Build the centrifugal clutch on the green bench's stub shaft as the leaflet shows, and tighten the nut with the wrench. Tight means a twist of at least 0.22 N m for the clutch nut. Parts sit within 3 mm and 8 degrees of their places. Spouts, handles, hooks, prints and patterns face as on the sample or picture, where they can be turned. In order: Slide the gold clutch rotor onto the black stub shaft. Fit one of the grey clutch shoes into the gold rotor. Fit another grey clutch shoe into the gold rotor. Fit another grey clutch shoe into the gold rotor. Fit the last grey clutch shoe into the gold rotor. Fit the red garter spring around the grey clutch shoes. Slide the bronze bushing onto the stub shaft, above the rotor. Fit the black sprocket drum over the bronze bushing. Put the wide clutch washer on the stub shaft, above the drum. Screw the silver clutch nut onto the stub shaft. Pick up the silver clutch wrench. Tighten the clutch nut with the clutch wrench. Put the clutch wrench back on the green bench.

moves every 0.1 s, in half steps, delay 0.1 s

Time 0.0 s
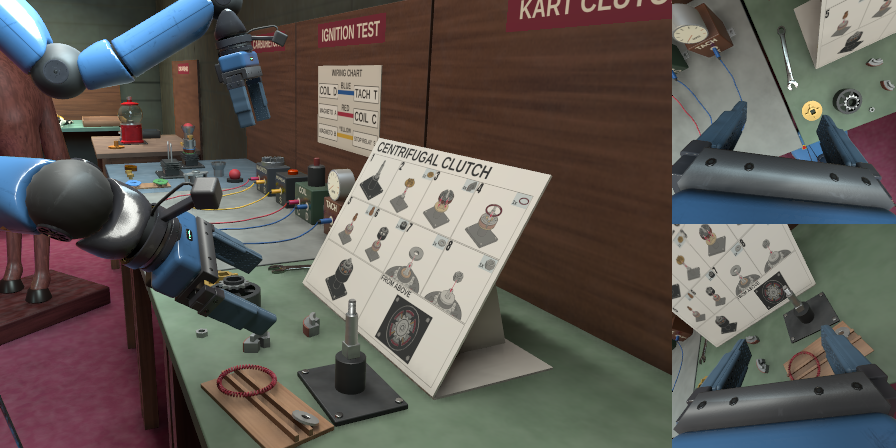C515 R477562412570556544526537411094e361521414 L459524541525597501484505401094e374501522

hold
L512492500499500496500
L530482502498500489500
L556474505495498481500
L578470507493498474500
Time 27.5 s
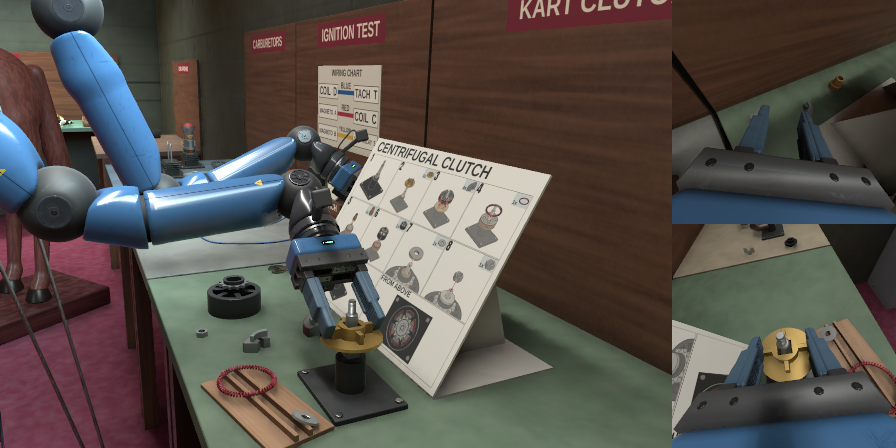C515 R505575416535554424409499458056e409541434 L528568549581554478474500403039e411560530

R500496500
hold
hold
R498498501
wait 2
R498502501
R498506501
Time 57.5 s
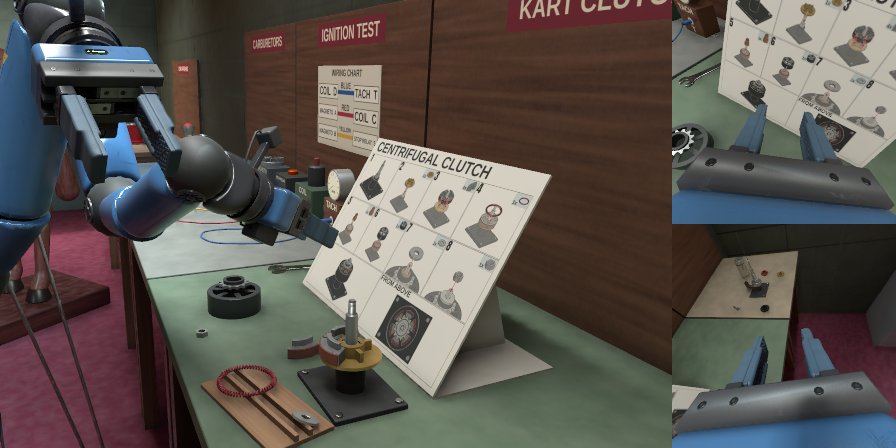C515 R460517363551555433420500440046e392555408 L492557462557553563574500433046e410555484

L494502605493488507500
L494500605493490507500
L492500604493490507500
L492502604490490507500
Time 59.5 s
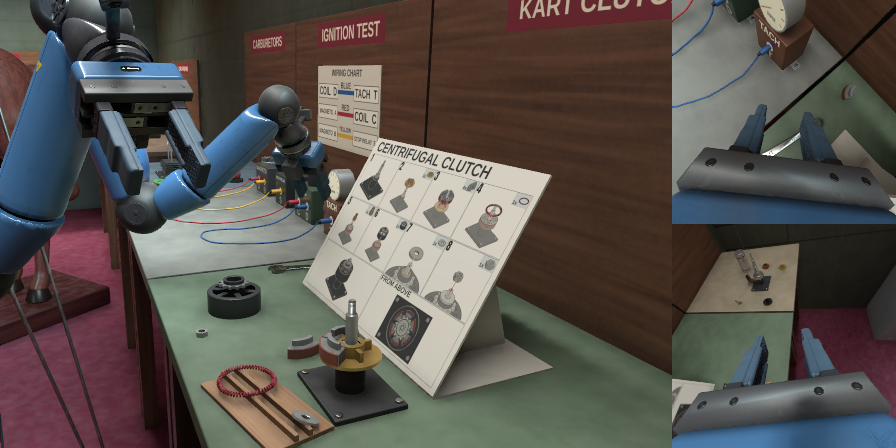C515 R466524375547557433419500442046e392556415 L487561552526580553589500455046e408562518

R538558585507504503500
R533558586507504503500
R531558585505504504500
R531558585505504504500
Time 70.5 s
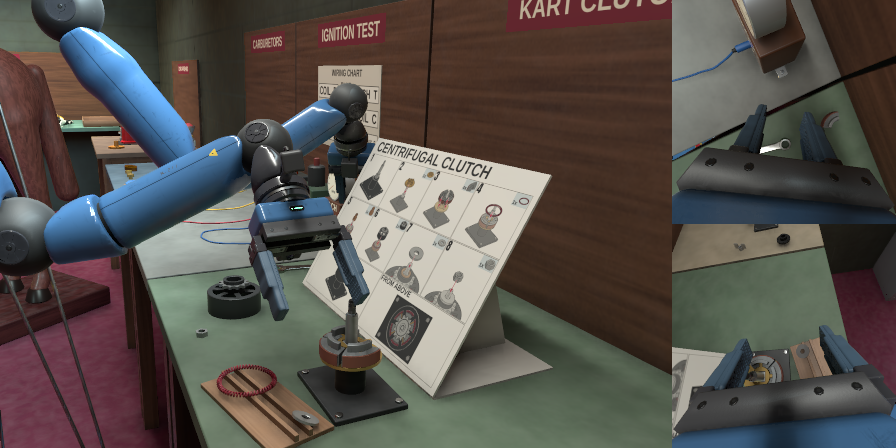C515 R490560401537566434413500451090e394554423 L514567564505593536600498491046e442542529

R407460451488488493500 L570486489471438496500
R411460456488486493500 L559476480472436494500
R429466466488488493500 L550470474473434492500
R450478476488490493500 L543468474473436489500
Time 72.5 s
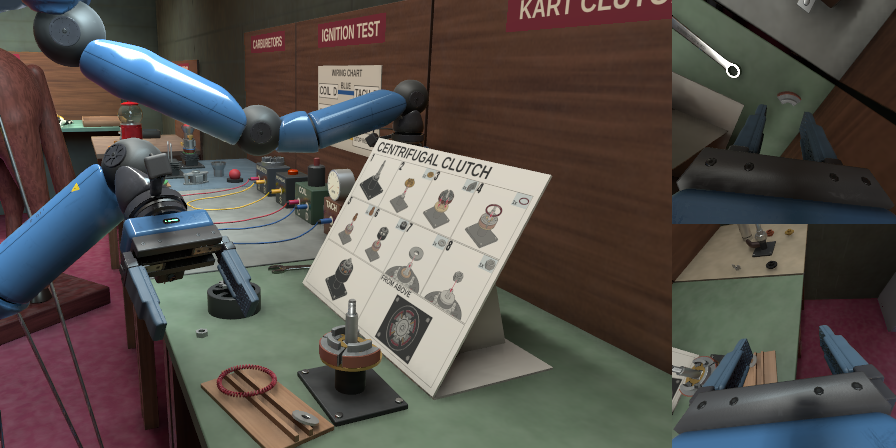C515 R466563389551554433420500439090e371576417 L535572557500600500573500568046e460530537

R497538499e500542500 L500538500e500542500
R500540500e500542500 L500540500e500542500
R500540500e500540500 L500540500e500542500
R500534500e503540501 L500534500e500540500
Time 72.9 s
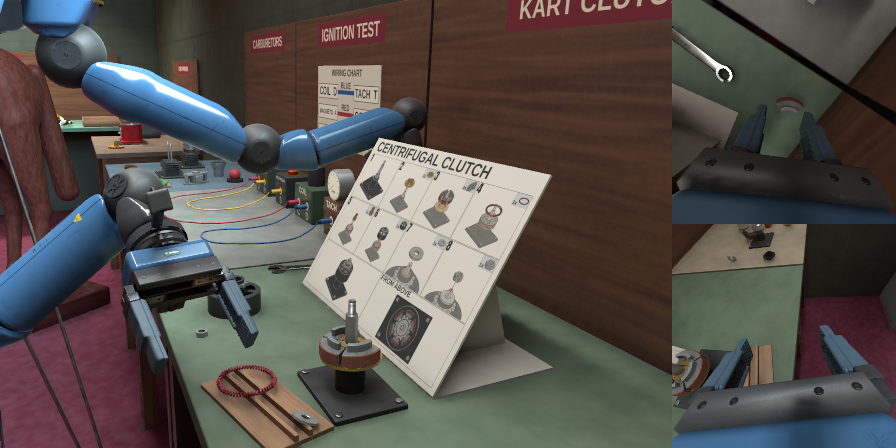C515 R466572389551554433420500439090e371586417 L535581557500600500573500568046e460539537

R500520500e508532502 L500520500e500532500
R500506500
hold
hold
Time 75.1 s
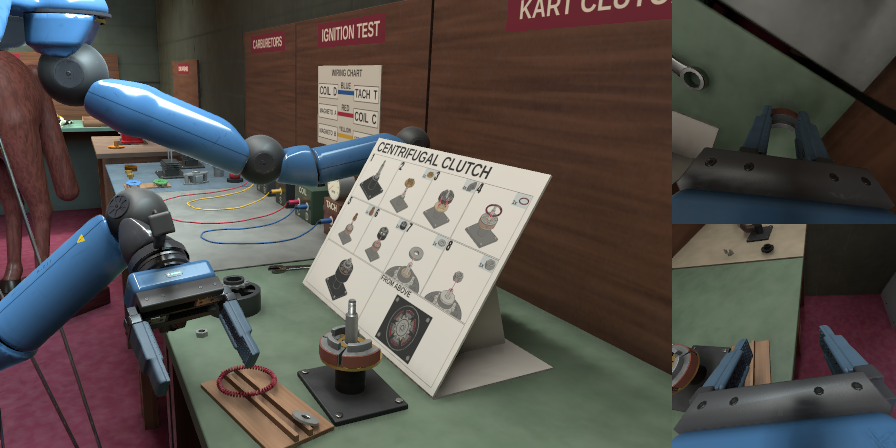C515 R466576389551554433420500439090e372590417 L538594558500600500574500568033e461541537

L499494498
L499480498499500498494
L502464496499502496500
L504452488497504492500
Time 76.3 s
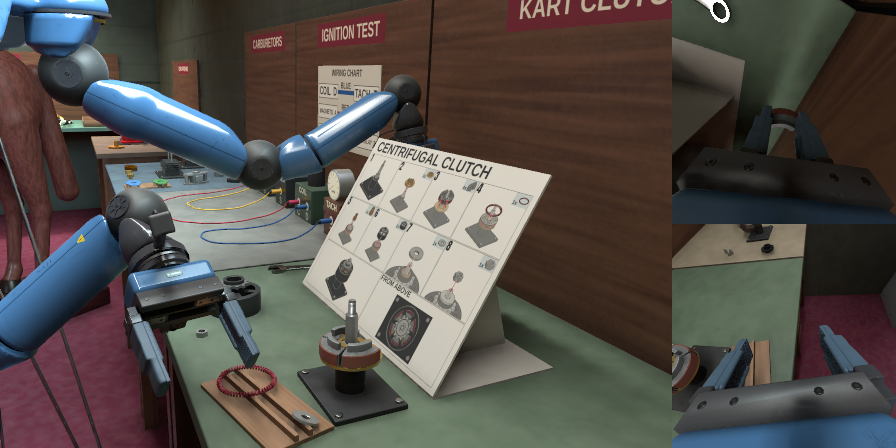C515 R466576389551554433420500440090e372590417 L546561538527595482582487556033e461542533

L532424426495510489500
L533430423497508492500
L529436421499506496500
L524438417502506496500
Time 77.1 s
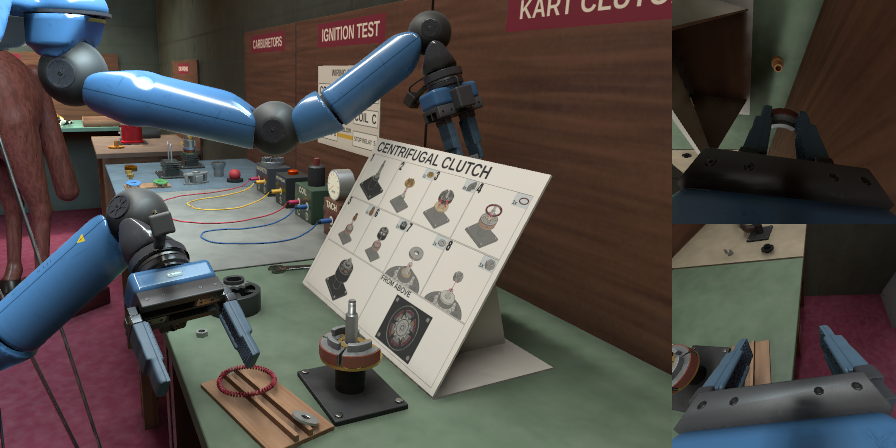C515 R466576389551554433420500440090e372590417 L557533501531593479587481545033e471521515

L499438412504514499500
L497436413502516499500
L493440413502520499500
L485448409502524499500
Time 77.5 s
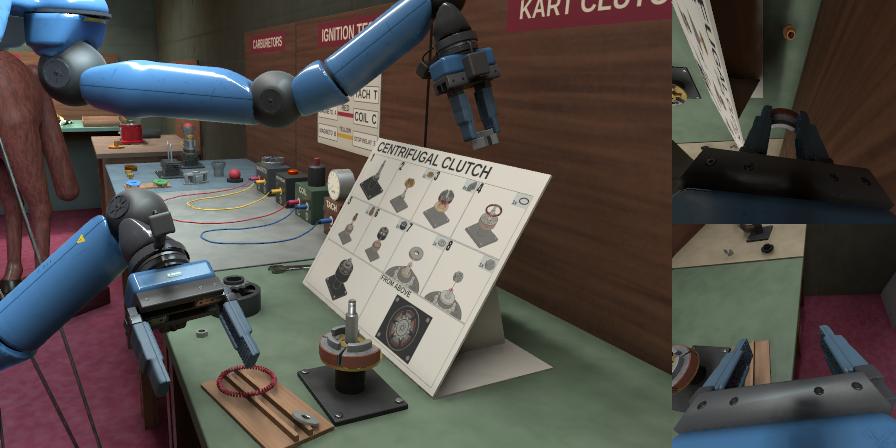C515 R466576389551554433420500440090e372590417 L556520482528593477592480533033e472507504

L475462406502526499500
L467480404503528501500
L462500403504530502500
L460516404504532502500
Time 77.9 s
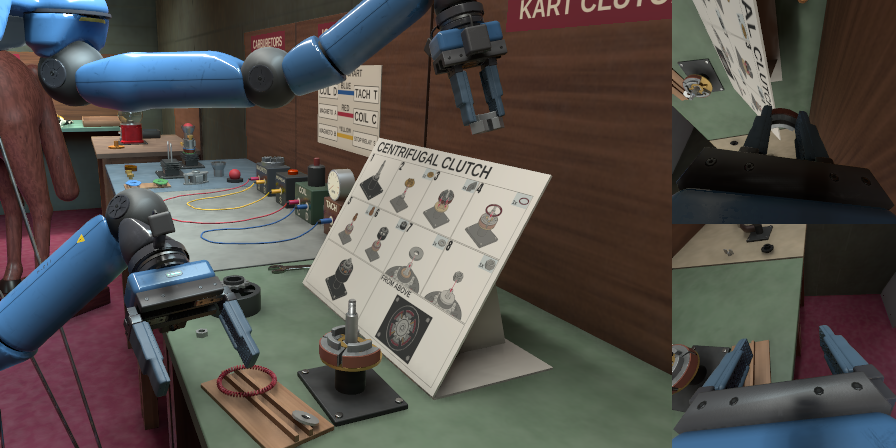C515 R466576389551554433420500440090e372590417 L549516460523594474597480512033e470501493

L459534410506534501500
L458550420507536503500
L458562430509540503500
L456572438509542503500
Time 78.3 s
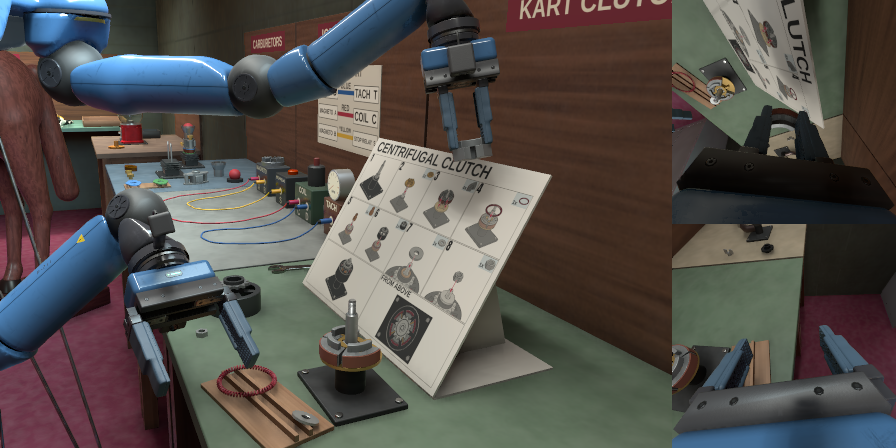C515 R466576389551554433420500440090e372590417 L540526442514596474597482483033e466507483

L455578443512544504500
L452580450514548503500
L447578453514550503500
L445580457516550502500
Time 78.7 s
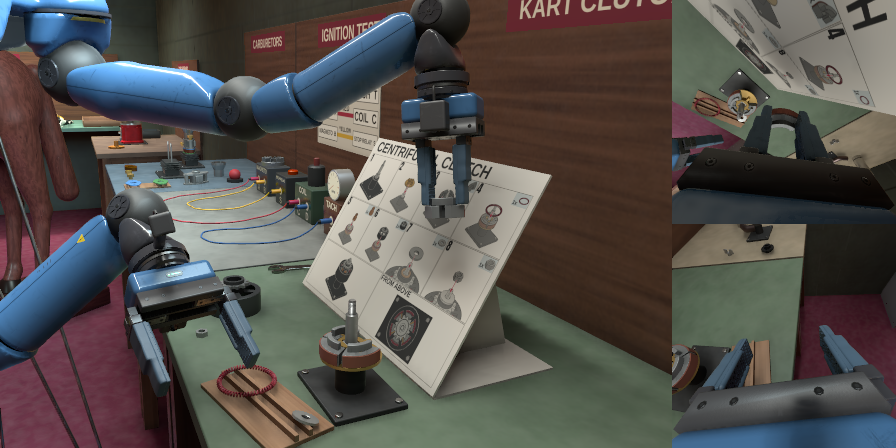C515 R466576389551554433420500440090e372590417 L530544431503598481585488449033e462515475

L444580463517552501500
L442580471518552498500
L442580478517550496500
L447580485515546497500
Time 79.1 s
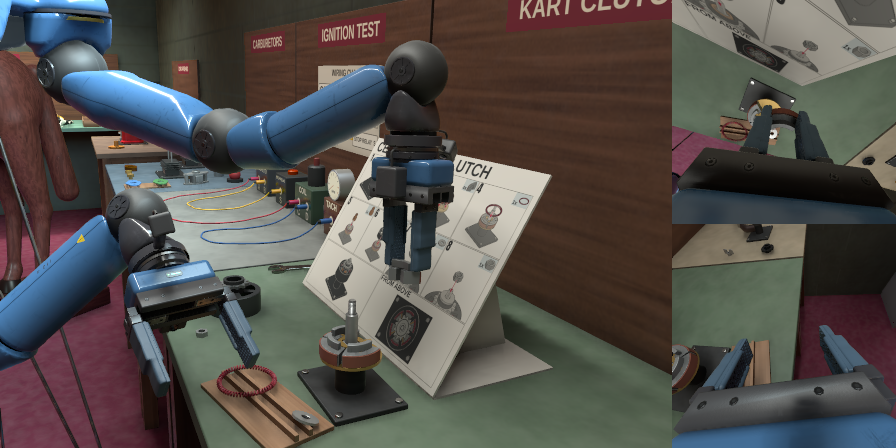C515 R466576389551554433420500440090e372590417 L517562424499600494558496419033e454529469

L459570489511536498500
L475554495506520498500
L490534499502508499500
L497514499500502500500
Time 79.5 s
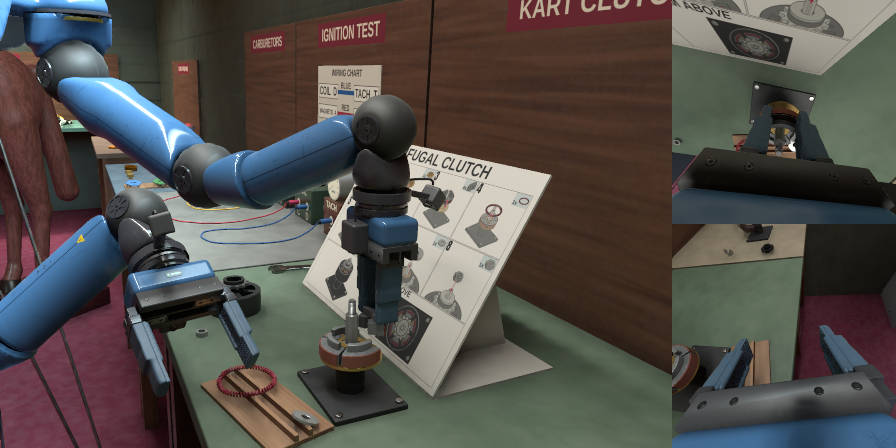C515 R466576389551554433420500439090e372590417 L511575422500600500542500409033e449538467

hold
L500498500
hold
L498500501500502500500
L499504503502504499500
L501508502502504499500
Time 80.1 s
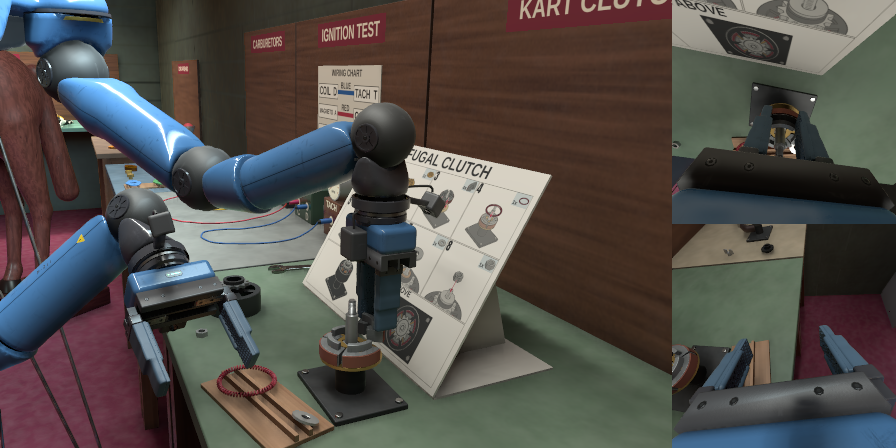C515 R466576389551554433420500439090e372590417 L511576422500600500542500409033e449539467

L502506496
L503504493
L501504497
L498504501
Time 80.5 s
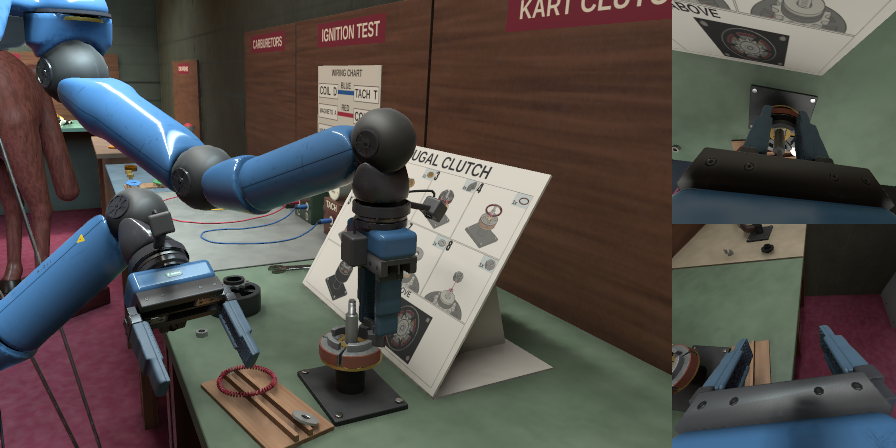C515 R466576389551554433420500439090e372590417 L512577422501600501540501408033e449538467

L497508502499502498500
L496510501
L496510498
L497506499
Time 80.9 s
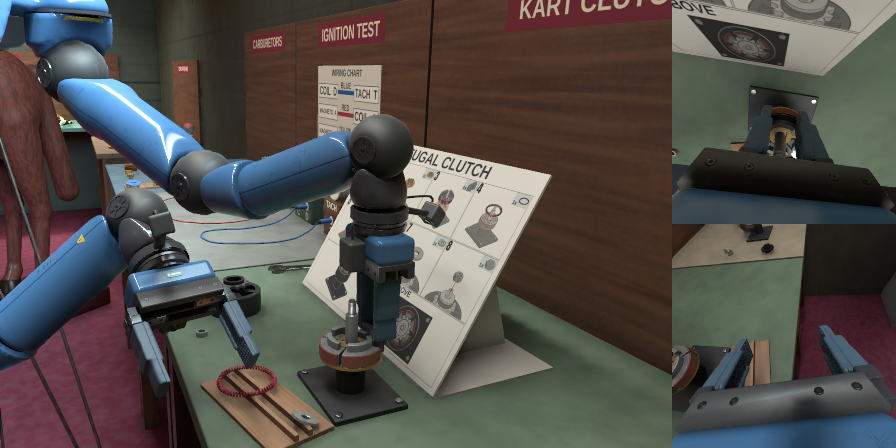C515 R466576389551554433420500439090e372590417 L511579422501600500539500408033e448540467

L498502501
L500500500
hold
hold
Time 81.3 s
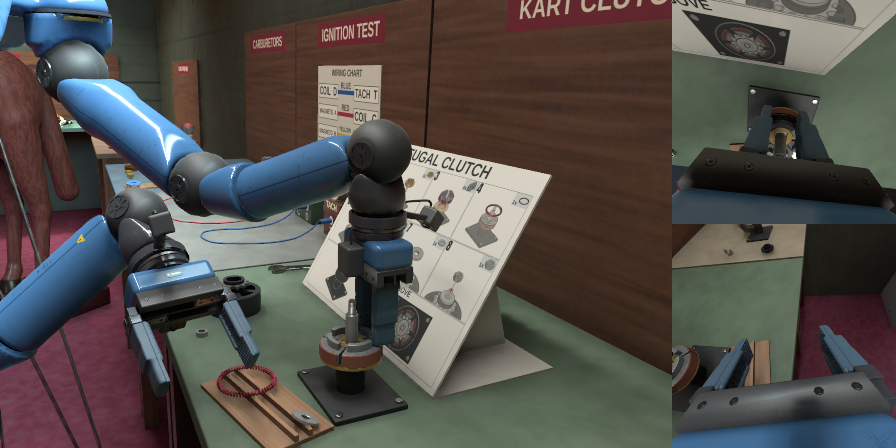C515 R466576389551554433420500439090e372590417 L511580422501600500539500408033e448540468

L500500500500502500513
hold
hold
hold
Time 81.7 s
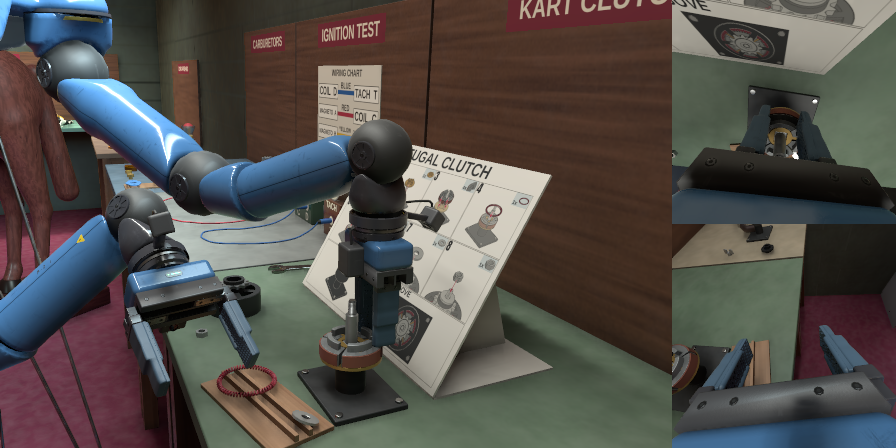C515 R466576389551554433420500439090e372590417 L511580422501600500539500408046e448540467

hold
hold
R500498507 L500494500500498500500
R504496524 L500480500501496502500
R510500544 L505466504498488504500
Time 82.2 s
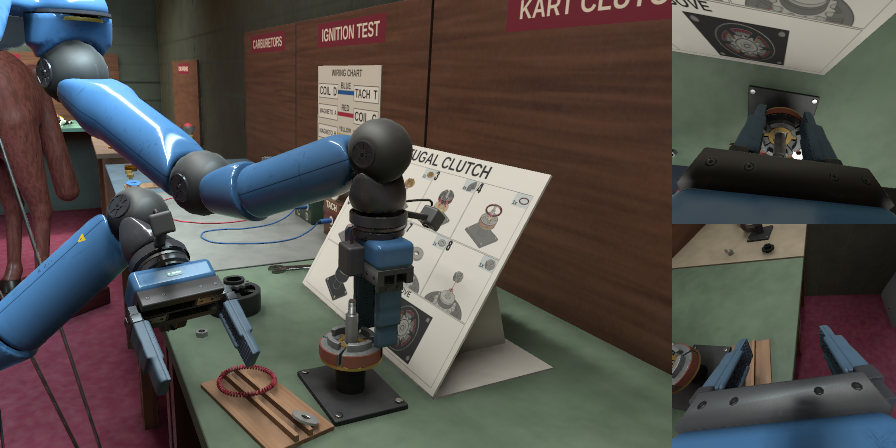C515 R466576391551554433420500439090e372590418 L511578422501600501540500408046e448539467

R516510564 L514456507492472510500
R520522576 L526450509489454517500
R519532579 L532448512484442520500
R518536570 L535446513479436519500
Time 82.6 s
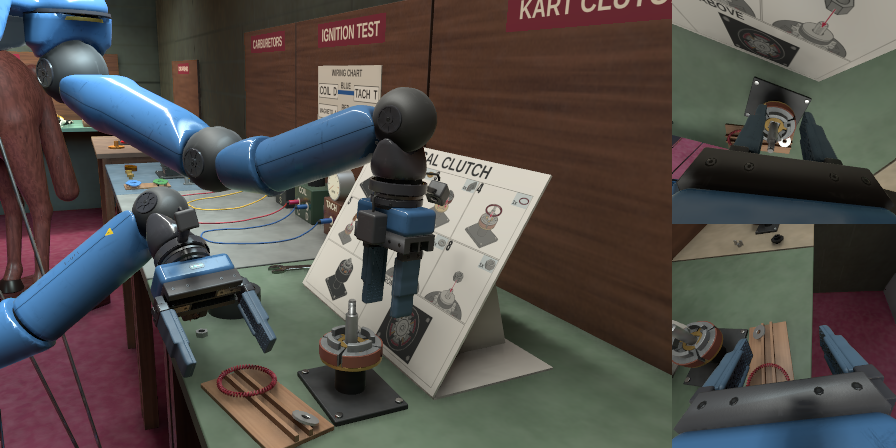C515 R470580407551554433420500440090e376588422 L516568423491599491567499425046e455528470

R513534552500498500500 L536442514476434518500
R508524533 L536438517475434517500
R501512516 L537432523473434513500
L539426529471436510500
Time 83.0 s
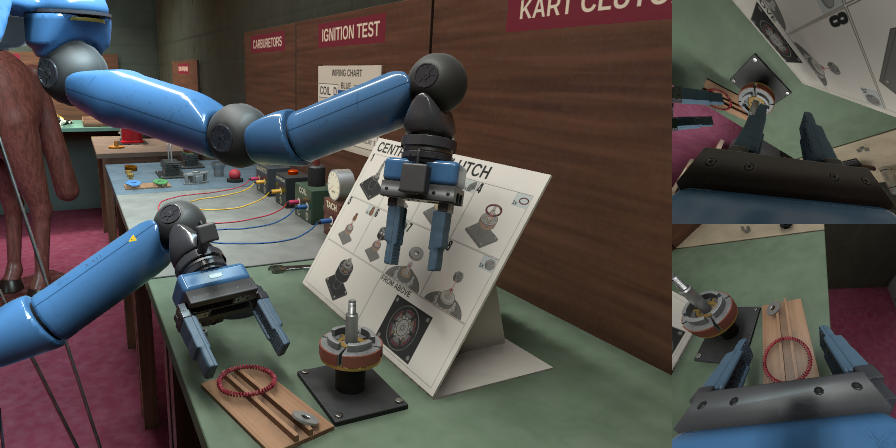C515 R472586415551554433421500439090e376588425 L525554427490594467595499468046e462524479

L537420538468436507500
R500500500 L534416547469438504500
L529414558472440502500
L526414564476442499500
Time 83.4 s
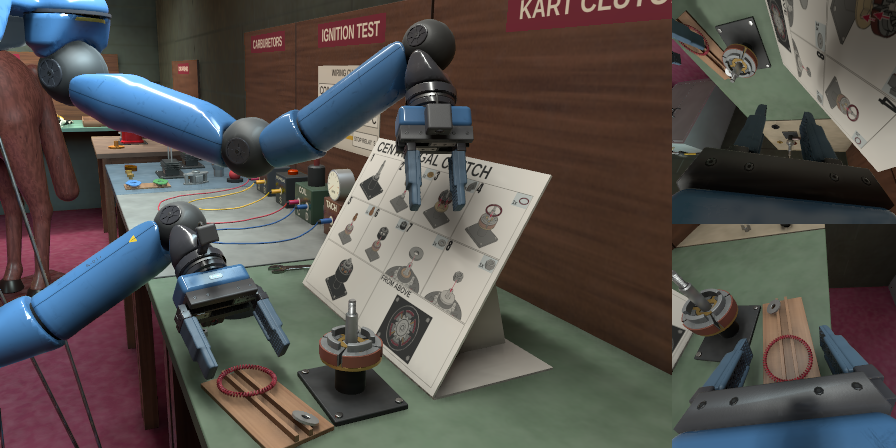C515 R472586415551554433421500439090e376588425 L532536438508584446599500515046e464531490

L522420572476446497500
L521428582481450496500
L522436591485452496500
L524450597488454496500
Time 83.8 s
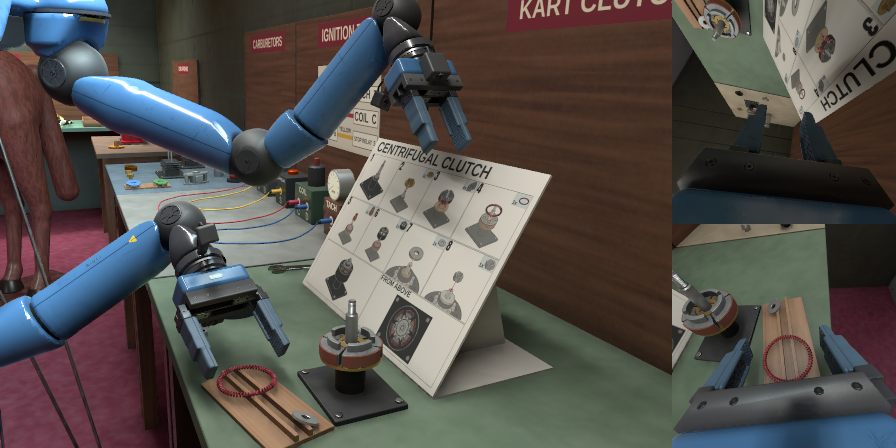C515 R472586415551554433421500439090e376588425 L537520456533574442585502552046e465535500

L524466604491456497500
L526478610493458497500
L524490611496460498500
L518498596498466501500
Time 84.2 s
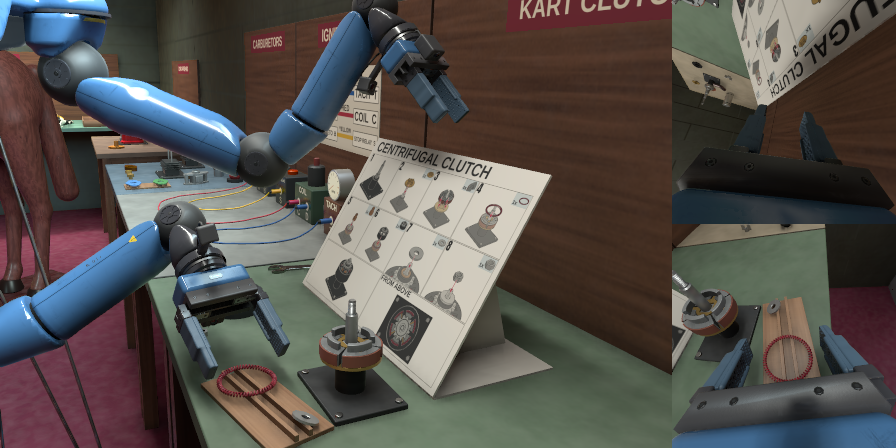C515 R472586415551554433421500439090e376588425 L543514480553570452564504576046e465538511

L510500551
L503500512500496500500
hold
hold
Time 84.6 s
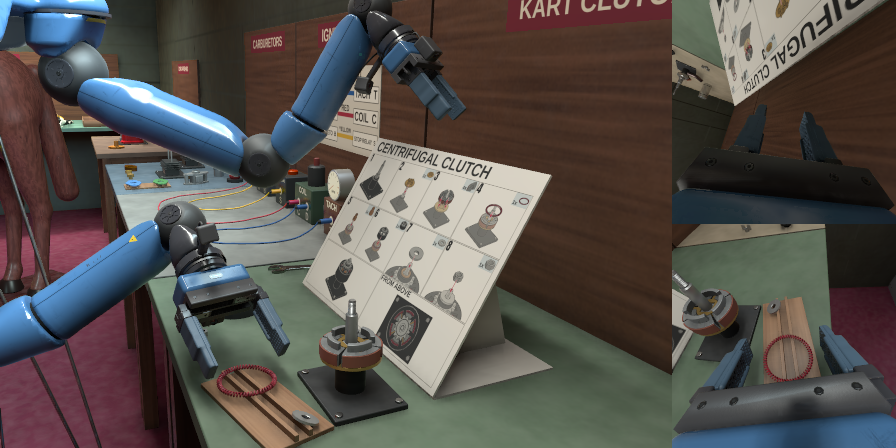C515 R472586415551554433421500439090e376588425 L544514486556570456558505581046e465538514

hold
hold
hold
R501498502
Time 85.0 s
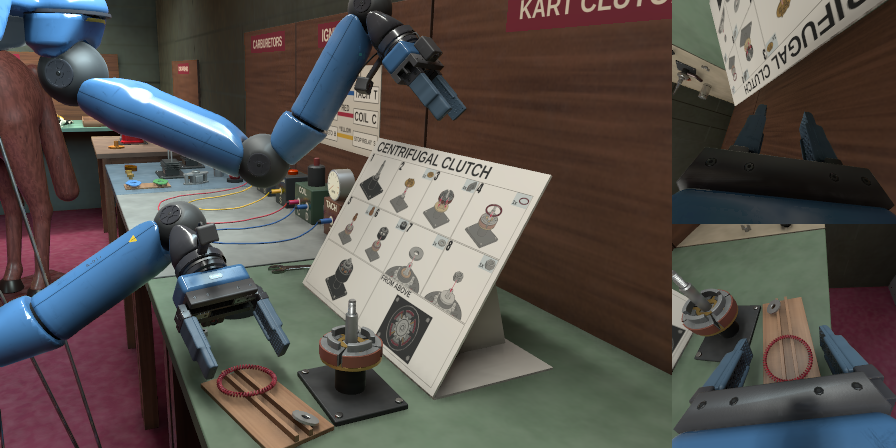C515 R472586415551554433421500439090e376588425 L544514486556570456558505581046e465538514

hold
hold
hold
R499512498
R499524498
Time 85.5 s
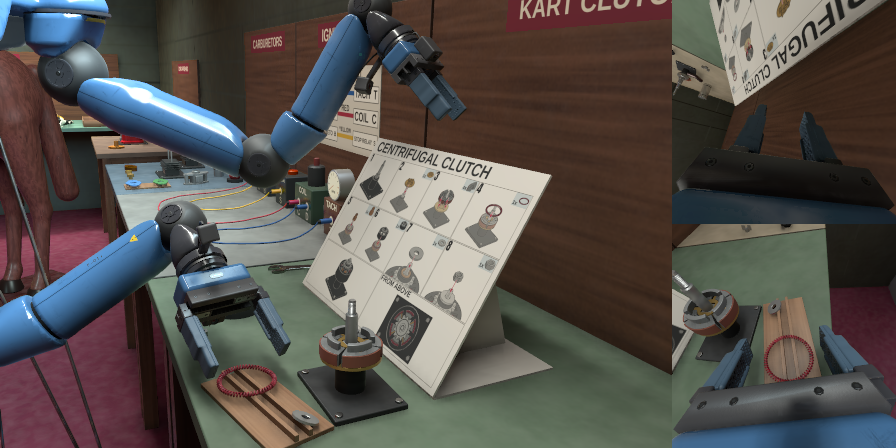C515 R473586415551554433421500439090e376588425 L544514486556570456558505581046e465538514

R499526498
R500522500
R500518500
R500516500
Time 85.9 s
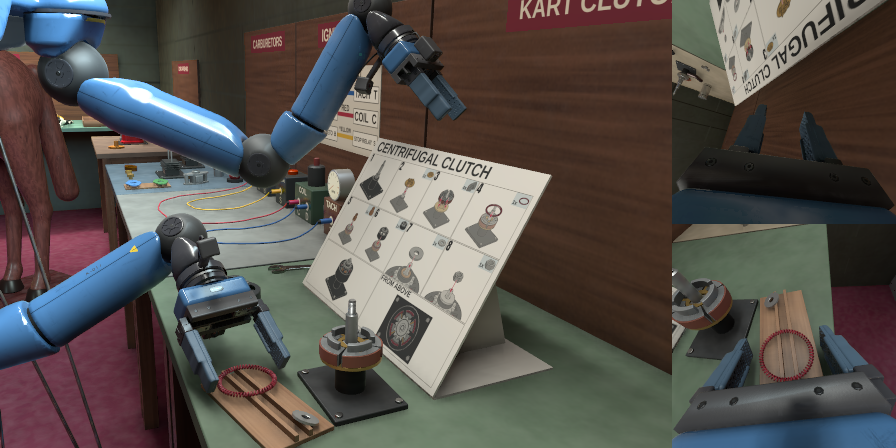C515 R473591415551554433421500439090e374589424 L544514486556570456558505581046e465538514

hold
hold
hold
R500500500500500500461 L503508548499484503494
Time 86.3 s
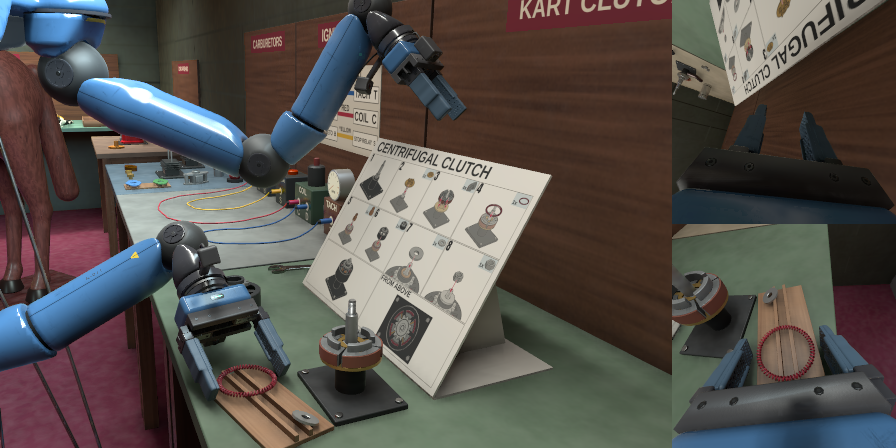C515 R473593415551554433421500439090e374589424 L544514486556570456558505581046e465538514

L508520598501470504500
L511528618500466507500
L510532616500466507500
L507538611499464510500
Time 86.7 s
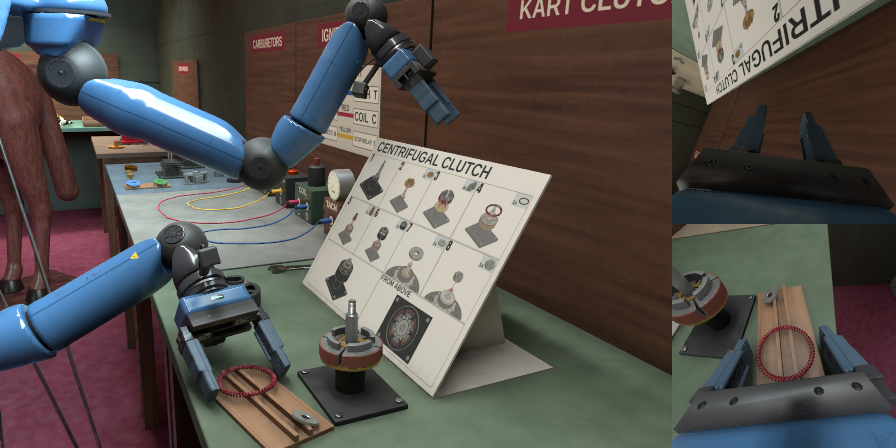C515 R473593415551554433421500439079e374589424 L546519506561573468540507591046e463542523

L502544607501464512500
L498552605500466514500
L496556602498464516500
L490564596498462518500
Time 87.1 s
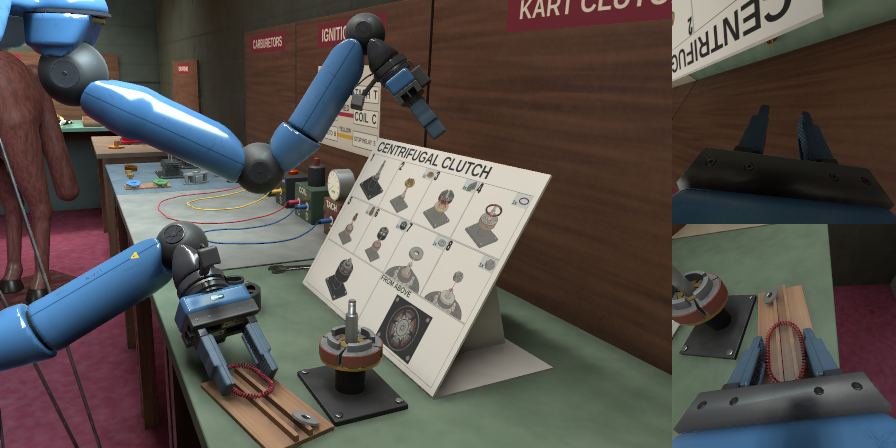C515 R473593415551554433421500439051e374589424 L546530530560578484514510599040e460545531

R498496501 L485570589498462518500
R500484500 L481578583496460519500
R502466499 L475584574493456522500
R507440500500498500500 L473590564489452524500
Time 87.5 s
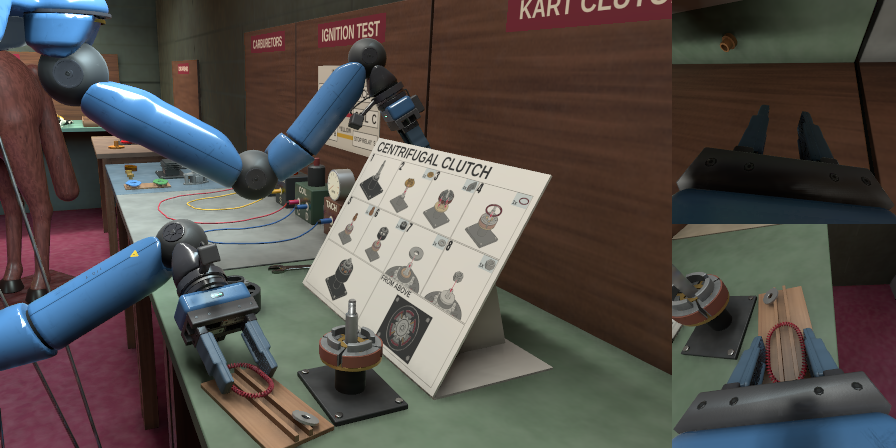C515 R473591415551554433421500439051e375588424 L543546549551586498482513597040e456550536

R514420500500496500500 L471596553486450526500
R530410502500494500500 L469600540482448527500
R550412503500494500500 L467600527479446526500
R569422502500494500500 L471594510476442526500
